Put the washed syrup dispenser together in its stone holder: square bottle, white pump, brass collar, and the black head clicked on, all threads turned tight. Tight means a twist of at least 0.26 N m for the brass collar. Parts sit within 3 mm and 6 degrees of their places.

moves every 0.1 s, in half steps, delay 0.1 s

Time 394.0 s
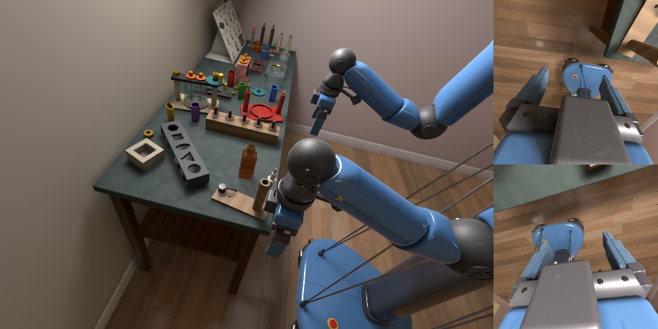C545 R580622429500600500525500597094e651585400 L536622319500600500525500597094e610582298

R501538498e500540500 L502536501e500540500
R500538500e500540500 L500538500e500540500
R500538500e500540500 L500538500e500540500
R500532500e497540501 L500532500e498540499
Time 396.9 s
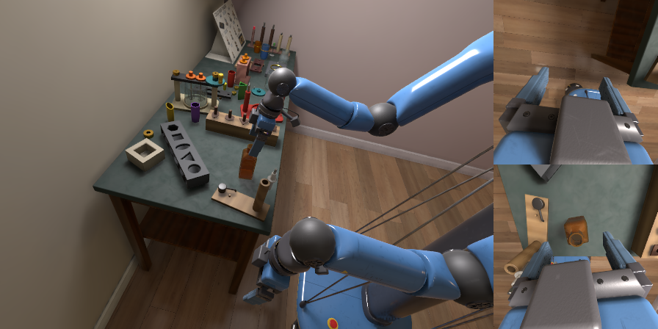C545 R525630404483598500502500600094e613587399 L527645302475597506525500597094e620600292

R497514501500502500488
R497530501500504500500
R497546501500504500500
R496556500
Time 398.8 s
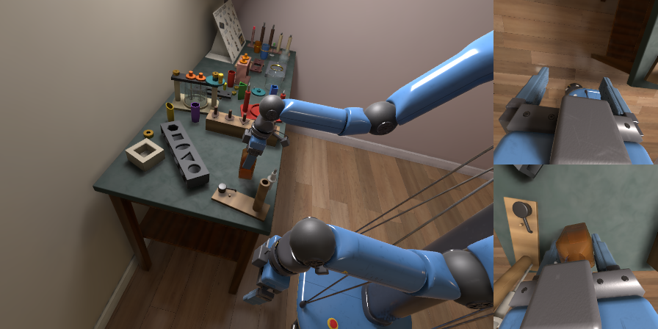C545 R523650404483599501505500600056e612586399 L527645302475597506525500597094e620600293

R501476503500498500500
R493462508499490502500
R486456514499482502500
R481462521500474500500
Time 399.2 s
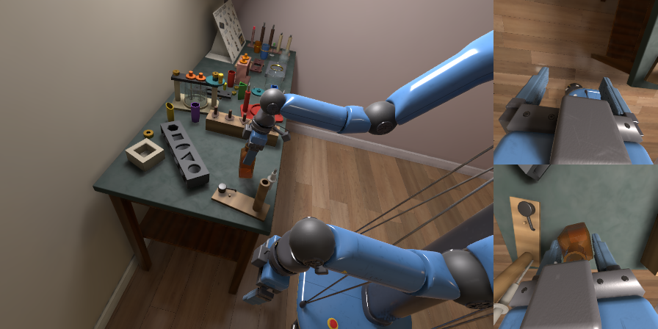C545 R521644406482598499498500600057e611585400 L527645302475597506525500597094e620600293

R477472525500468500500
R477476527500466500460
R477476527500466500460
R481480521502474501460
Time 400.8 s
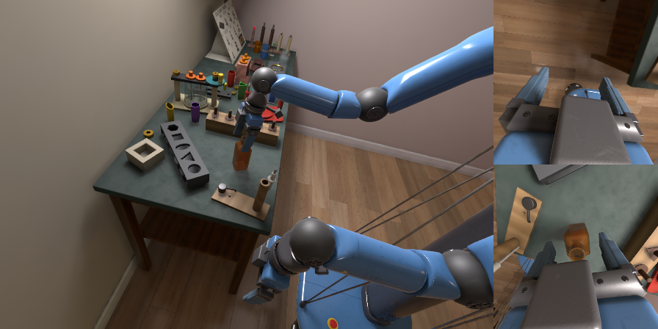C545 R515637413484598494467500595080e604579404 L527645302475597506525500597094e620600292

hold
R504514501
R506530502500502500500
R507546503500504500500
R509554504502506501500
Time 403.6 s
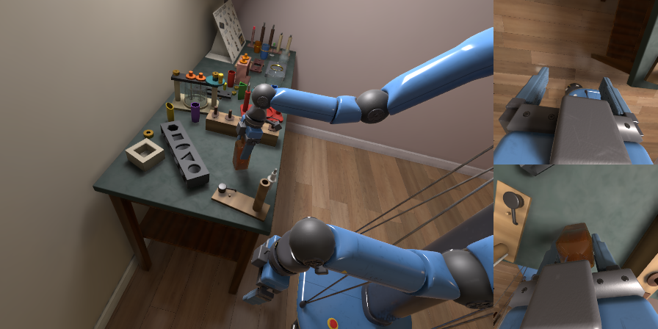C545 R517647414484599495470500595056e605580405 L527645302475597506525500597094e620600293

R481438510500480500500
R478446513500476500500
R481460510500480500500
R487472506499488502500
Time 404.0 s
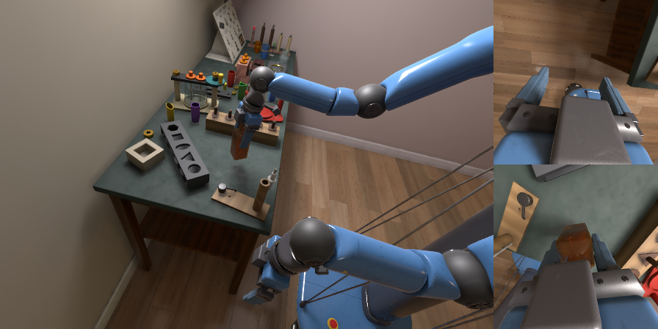C545 R513635416485599493456500590056e600576407 L527645302475597506525500597094e620600292

R494484504500494500500
R499492502500498500500
hold
hold
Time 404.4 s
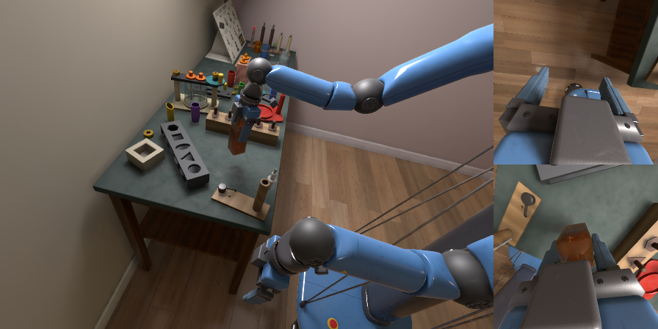C545 R512633417485598492453500588056e599575407 L527645302475597506525500597094e620600293

R500498500
B502498502
B506494506
B510489510
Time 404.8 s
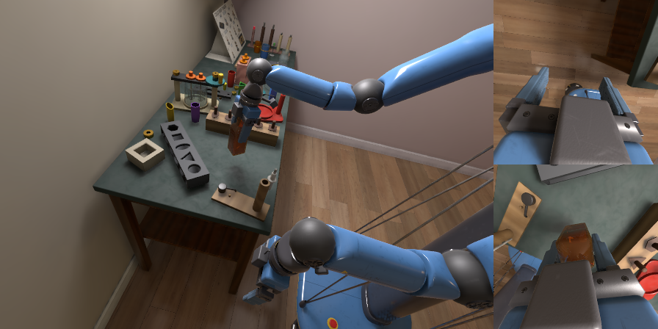C545 R511633416485598492452500588056e598575408 L527645302475597506524500597094e620600293

B514484514
B518480518
B521477522
B524474525
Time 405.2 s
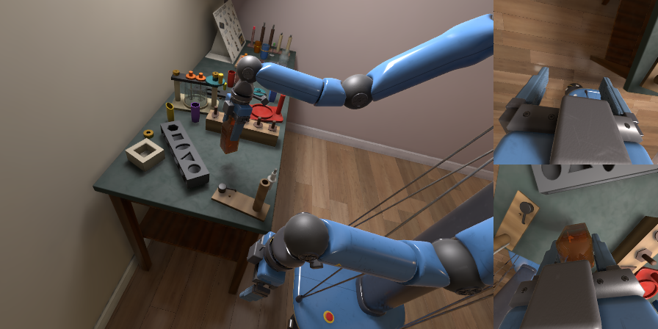C545 R501633418485598491447500585056e589575414 L523645305474597505519500598094e617600301

B527471528
B530468530
B532466532
B533465534
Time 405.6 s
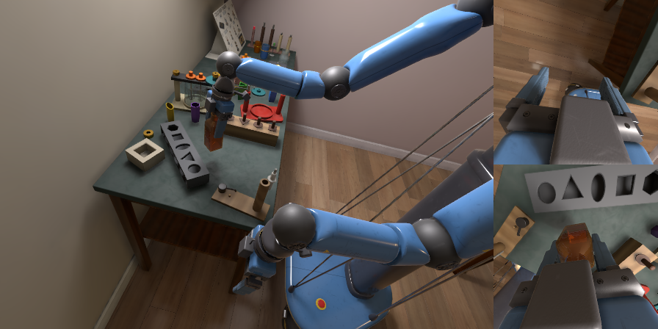C545 R485633419486598490440500580056e573575423 L518645308474597502510500600094e612600313

B535463535
B536462536
B536462536
B535463536
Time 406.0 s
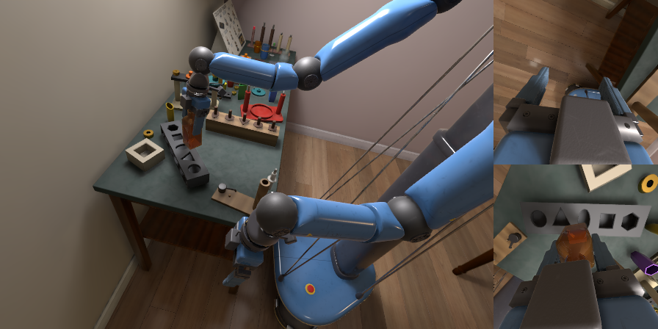C545 R466633418487598488431500573056e553575431 L510645311474597499499500600094e603600326

B534464535
B533465534
B531467532
B529469530
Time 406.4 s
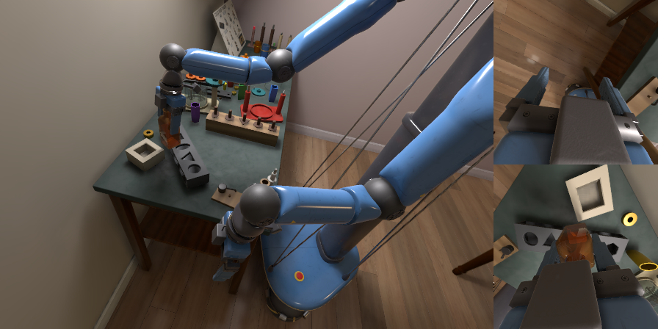C545 R448633415489598487424500565056e533575437 L503645314474597497488500599094e594600338

B527471527
B524474524
B520478521
B516482517
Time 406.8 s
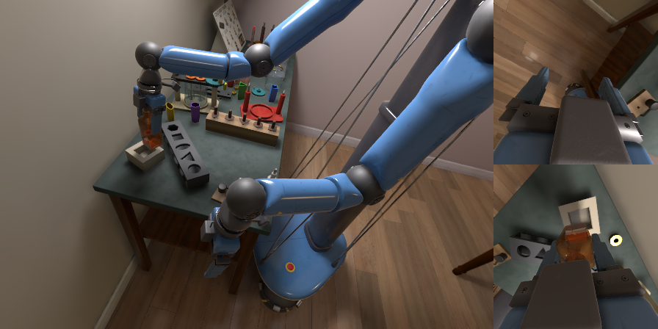C545 R436633412490598486420500560056e521575440 L498645315475597495481500598094e588600345

B513486513
B509490510
B505494506
hold
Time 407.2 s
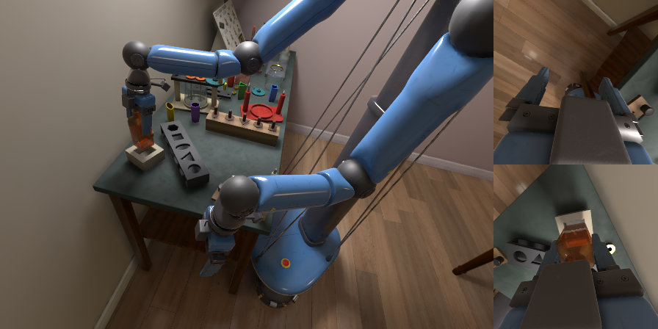C545 R430633410490598486418500557056e512575441 L496645315475597494478500597094e584600349

hold
hold
hold
hold
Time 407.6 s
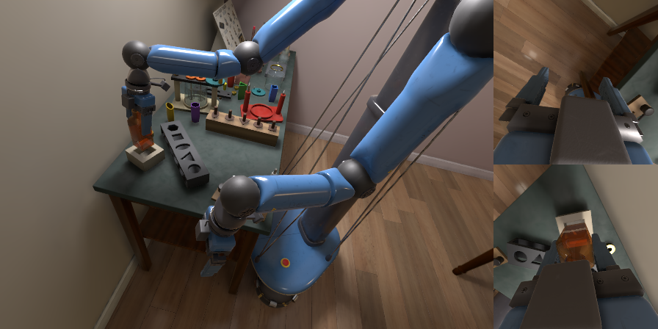C545 R430633410490598486418500557056e512575441 L496645315475597494478500597094e584600349

hold
R501508498
R503518497
R503522497500498500500
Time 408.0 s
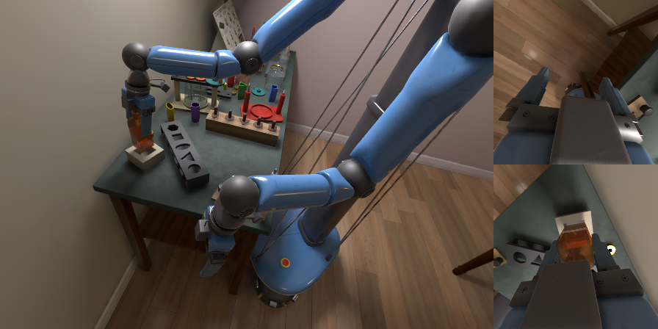C545 R430636409490598486418500557056e512575441 L496645315475597494478500597094e583600349

R503522499
R502520501
R502522501
R500528500
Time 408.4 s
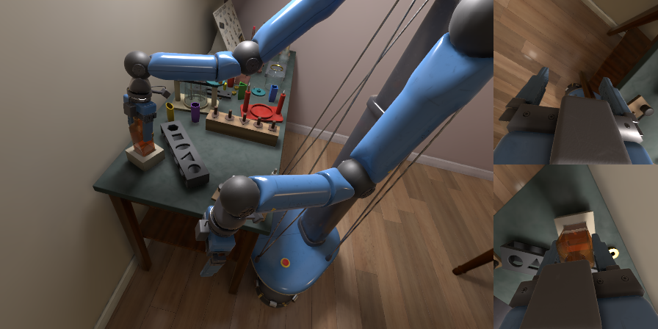C545 R430640409490598486417500556056e512575441 L496645315475597494478500597094e583600349

R500532500
R500526500
R500518500
R500508500
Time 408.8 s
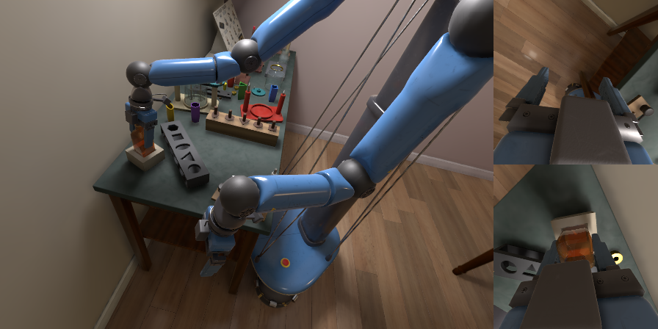C545 R430647409491598486417500556056e511573441 L496645315475597494478500597094e583600349

R502502501
hold
hold
R500502500500500500516
hold
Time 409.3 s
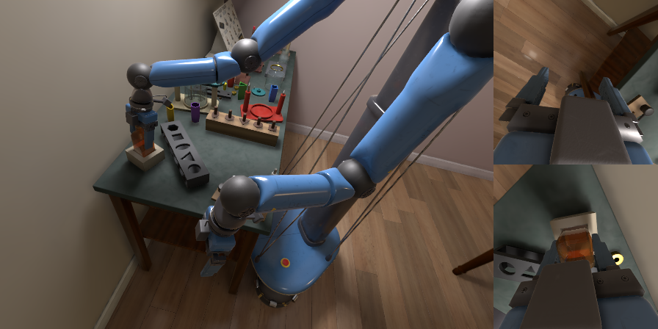C545 R430648409490598486417500556056e511573441 L496645315475597494478500597094e583600349

hold
R500500500
hold
hold
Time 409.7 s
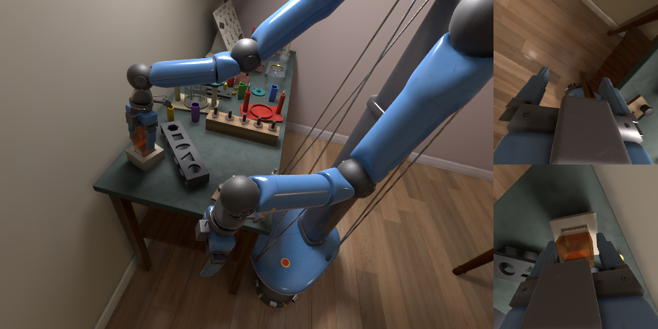C545 R430648409490598486417500556072e511573441 L496645315475597494478500597094e583600349

hold
hold
R502498501
hold
hold
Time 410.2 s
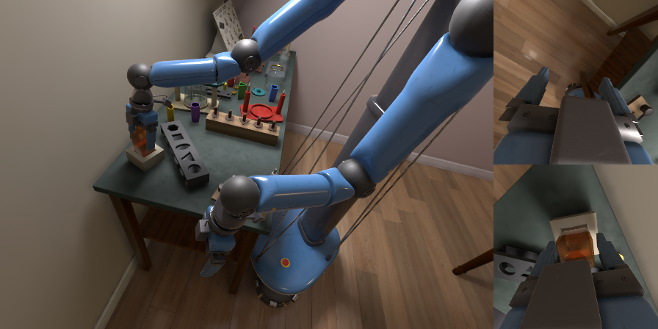C545 R430648409490598486417500556072e511573441 L496645315475597494478500597094e583600349

hold
R500484500
R501468498
R500446500
R503428499
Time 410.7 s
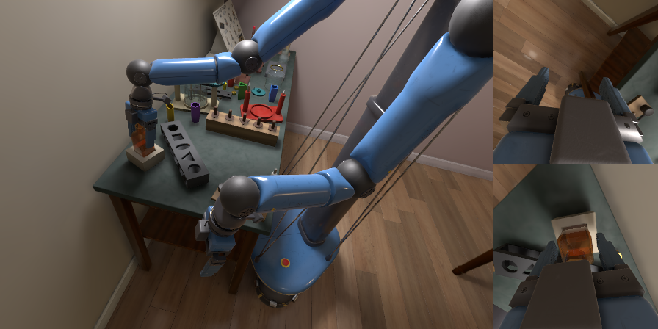C545 R430643409490598486417500556072e512575441 L496645315475597494478500597094e583600349

R515416495498498499500
R535418488494494500500
R565442476489488500500
R592466467486482499500
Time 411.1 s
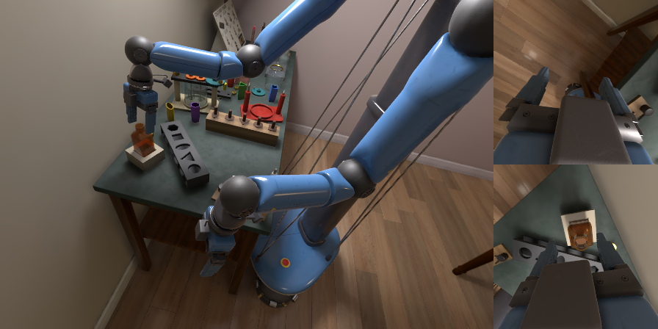C545 R435626407490598482415501553072e519581442 L496645315475597494478500597094e583600349

R606480464483480500500
R607484462482480502500
R608488460482482502500
R608492460482482502500
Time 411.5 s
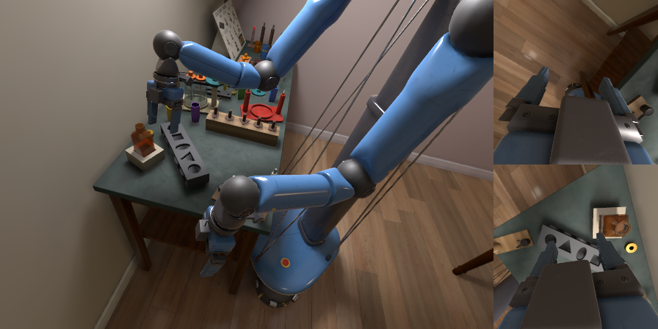C545 R455621400492595471409505542072e531589444 L496645315475597494478500597094e583600349

R607494462483482504500
R607494462483482504468
R608492460481482504500
R607492462481482504500
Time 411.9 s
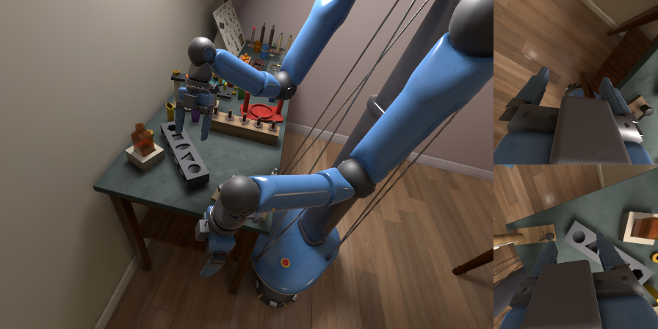C545 R478619392493591458405506529072e549597448 L496645315475597494478500597094e583600349

R607492462481482504500
R607492462481482505500
R606492464481482505500
R606492464481482504500
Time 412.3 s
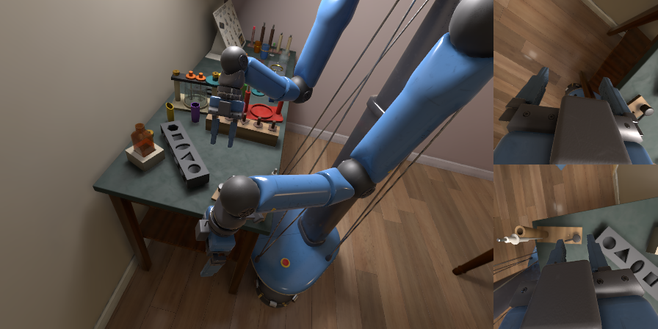C545 R502617384496584446401505515040e565601455 L496645315475597494478500597094e583600349

R606492464481482504500
R604492465483482504500
R592492467485484505500
R577494474486488503500
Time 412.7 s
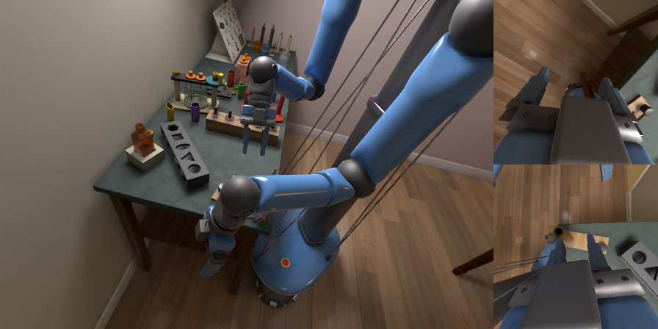C545 R528615375501575434400502500040e580601467 L496645315475597494478500597094e583600349

R555496480489490502500
R535498488
R517498494498496499500
R504500500498498499500
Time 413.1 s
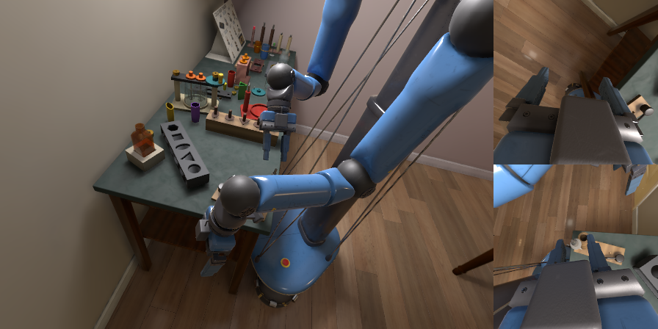C545 R539615371504571430400500494040e582601471 L496645315475597494478500597094e583600349

hold
hold
R500512496
R501528492
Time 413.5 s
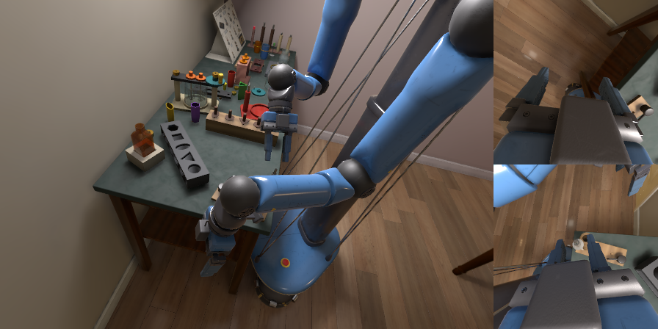C545 R539615371505571429400500493040e583600471 L496645315475597494478500597094e583600349

R501544486
R501550481
R502542484
R502528490500500500460
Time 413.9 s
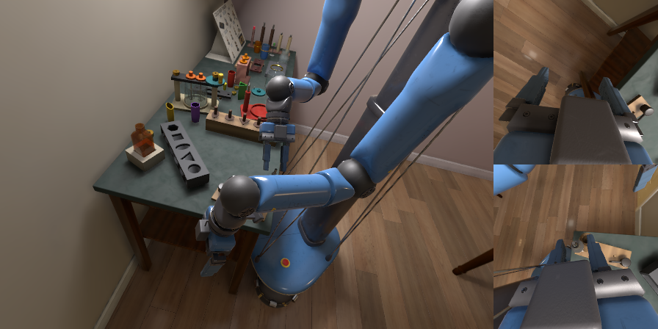C545 R539623368505571429400500493040e582600472 L496645315475597494478500597094e583600349

R500514496
R501504498
hold
hold
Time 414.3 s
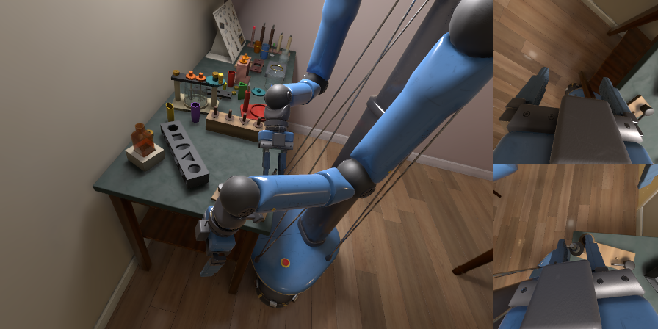C545 R539627367505571429400500493027e582601472 L496645315475597494478500597094e583600349

R500500500
hold
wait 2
R504488501
R502474505
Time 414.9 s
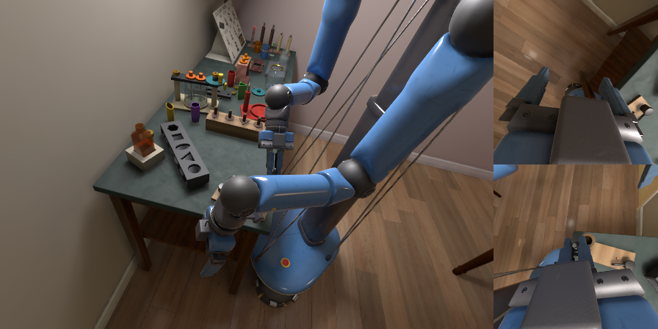C545 R539627367505571429400500493013e582600472 L496645315475597494478500597094e583600349

R494460510500504500500
R476454517502508501500
R446458524502516501500
R416464529502524501500
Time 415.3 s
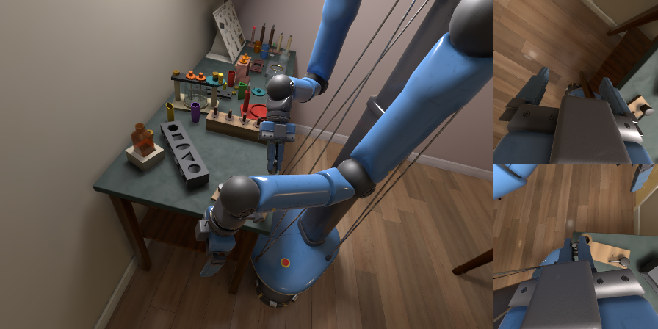C545 R537620369503571430400500496013e582601471 L496645315475597494478500597094e583600349

R404466531503526499500
R402466533503526499500
R401464534504528500500
R401464534504528501500
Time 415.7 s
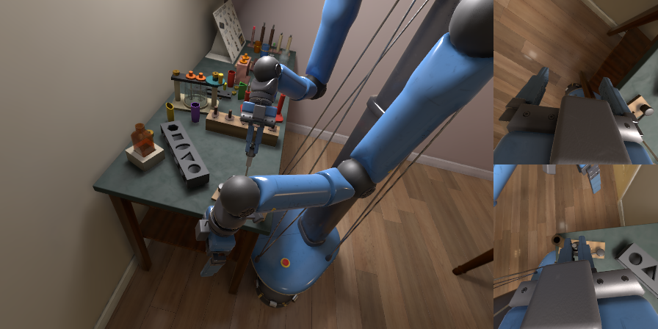C545 R517612376490572431401501515013e578601464 L496645315475597494478500597094e583600349

R401466534502528501500
R401466534503528499500
R403466535504528500500
R403466535504526501500
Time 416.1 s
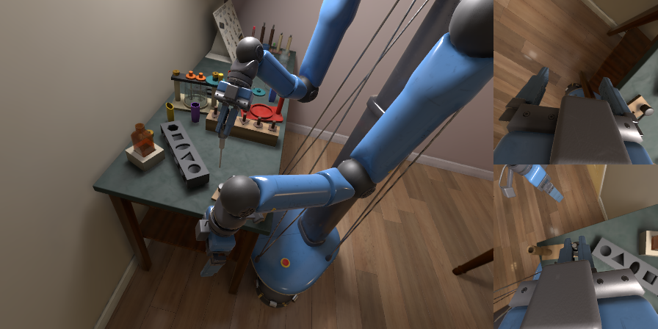C545 R493603385475574437407501538013e565601455 L496645315475597494478500597094e584600349

R403466535502526501500
R405466536503528499500
R405466536503528499500
R403466535502526501500
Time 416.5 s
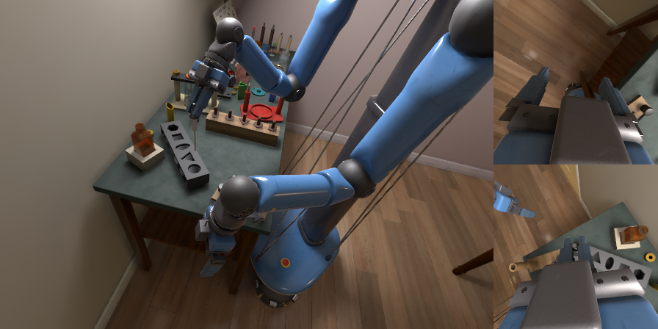C545 R474597392465575444415500553013e554599452 L496645315475597494478500597094e584600349

R402470537502526501500
R402474537501528503500
R402480537499528504500
R405486536499526504500
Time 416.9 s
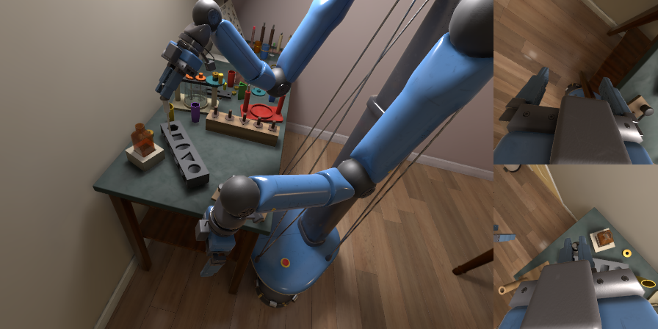C545 R452590400454575453428500569013e540594448 L496645315475597494478500597094e584600349

R415492531497522503500
R430496526496518505500
R450498519496514505500
R470498512499510504500
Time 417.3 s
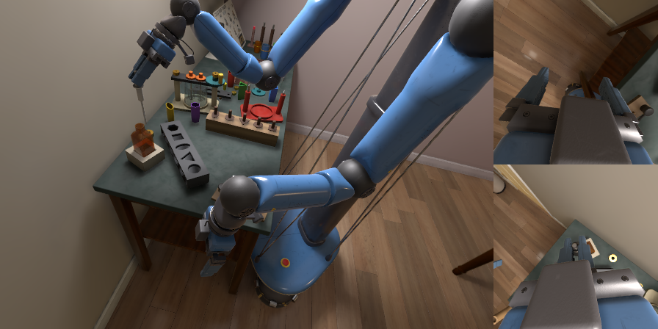C545 R432589408444573460442500581013e529589448 L496645315475597494478500597094e583600349

R487498506
hold
hold
R501500498
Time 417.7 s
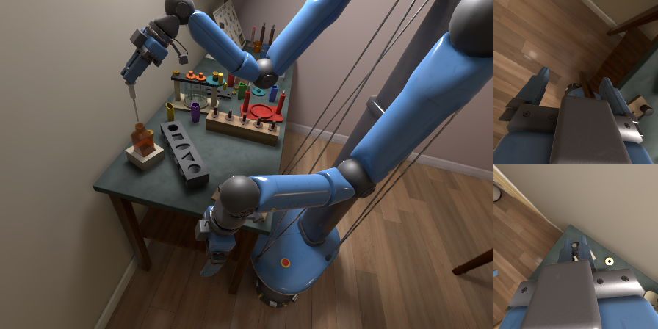C545 R429588409442572462444499583013e528589448 L496645315475597494478500597094e583600349

hold
R500506500
R500516500501500498500
R502534501
R502550501
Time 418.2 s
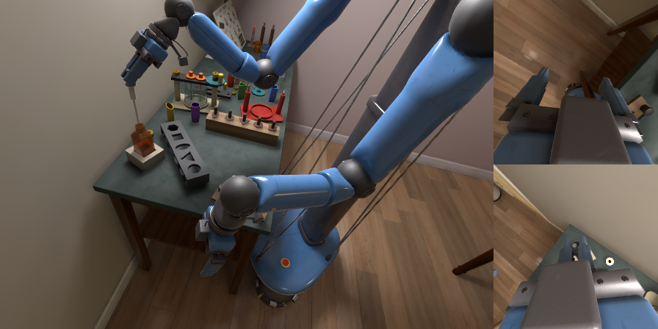C545 R429591409443573462444500583013e530589449 L496645315475597494478500597094e583600349

R500564500
R500572500
R502572501
R502566501
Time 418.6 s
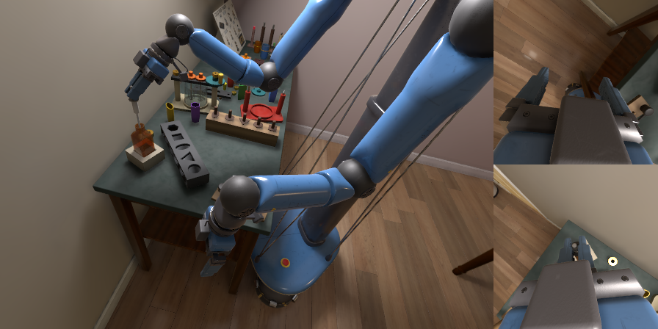C545 R429606409443573462444500583013e535592450 L496645315475597494478500597094e583600349

R500556500
R500548500
R502542501
R502540501
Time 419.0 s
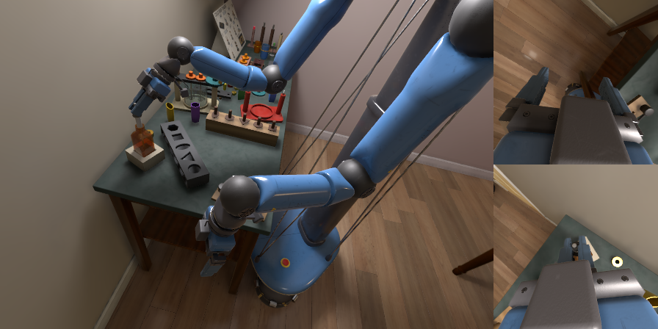C545 R429617408443573462444500583013e537593451 L496645315475597494478500597094e583600349

R500538500
R500530500
R502518501
hold
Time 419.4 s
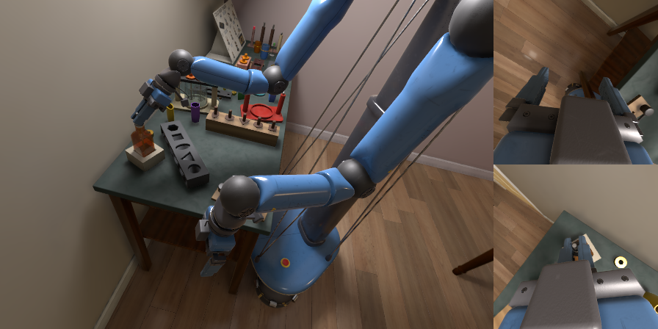C545 R429625409443573462444500583013e539594451 L496645315475597494478500597094e583600349

hold
R500500500498500499516
hold
hold
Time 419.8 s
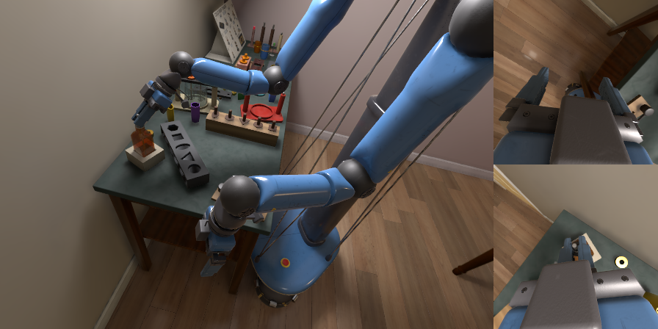C545 R429626409443573462444500583013e539594451 L496645315475597494478500597094e583600349

hold
hold
hold
hold
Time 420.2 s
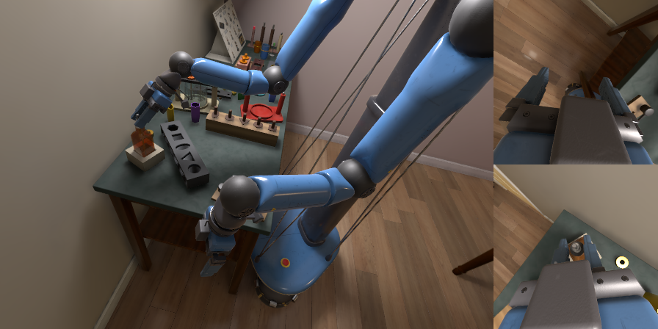C545 R429626409443573461444501583029e539594451 L496645315475597494478500597094e583600349

hold
R507490505500500500527
R517480511
R529466520
R531456531501500498500
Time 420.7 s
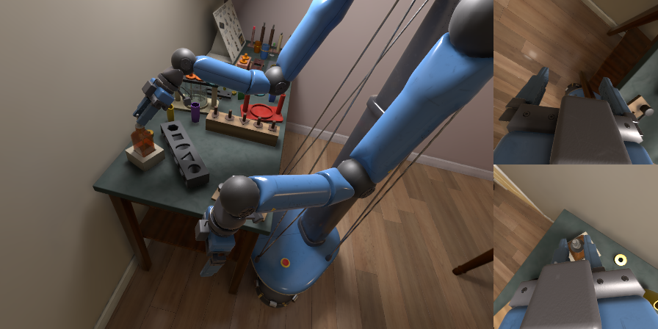C545 R433622411443573461444500583029e542596452 L496645315475597494478500597094e583600349

R509468555505504493500
R481492576507510488500
R469526580506514485500
R467556573507514483500
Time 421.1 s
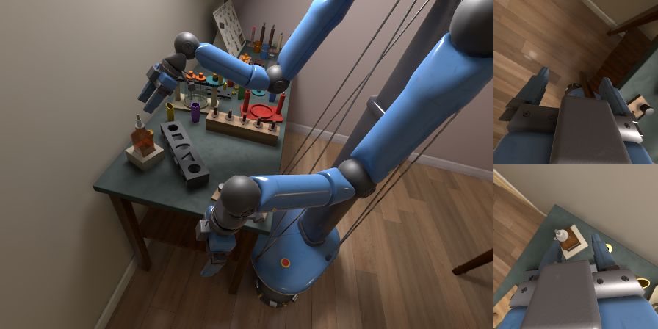C545 R431620425447578468450502587056e539594455 L496645315475597494478500597094e584600349

R475580559508514484500
R483592545510514485500
R487594538510514487500
R488592536510514487500
